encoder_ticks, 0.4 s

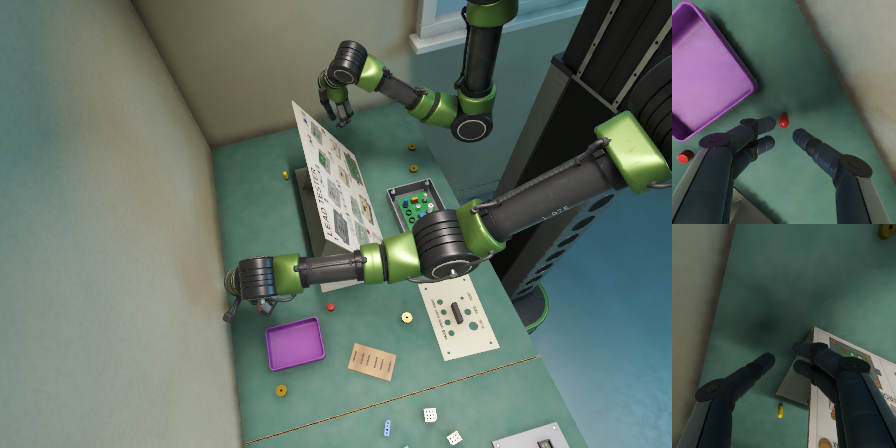R joints 32 -12 135 -23 -89 -149, 334 -428 123, 0 0 -100, -35 94 0, 18, tips 0 -18 146, 12 17 146, -12 17 146. L joints -16 40 51 24 -58 141, 717 -8 51, 0 0 -100, 66 -75 0, 18, tips 0 18 146, 12 -17 147, -12 -17 146. Torso joints 608. Base. Camera 592 390 926, -12 -51 -85, -92 38 -9
2408,1907,3580,1783,1041,353,18,0,-18,146,12,17,146,-12,17,146,1860,2507,2623,2321,1388,3650,18,0,18,146,12,-17,147,-12,-17,146,608,0,0,2048

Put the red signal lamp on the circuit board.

2409,1907,3581,1784,1041,353,18,0,-17,145,12,18,146,-12,17,146,1860,2513,2574,2334,1429,3627,18,0,18,146,12,-18,147,-12,-16,147,608,0,0,2048
